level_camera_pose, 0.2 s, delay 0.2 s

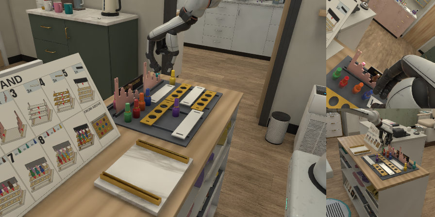R 11 325 891, 2 100 0, -90 2 44, 18, tips 21 47 177, 33 86 178, 9 86 178, -14 57 94, -30 56 84. Base. Camera 509, 2 49 87, 100 -4 0
R503581473502600500410502544018t500500500i500500500m500500500r500500500l500500500 B500500500

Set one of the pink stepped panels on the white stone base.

R478582469501600500410501544018r500501500
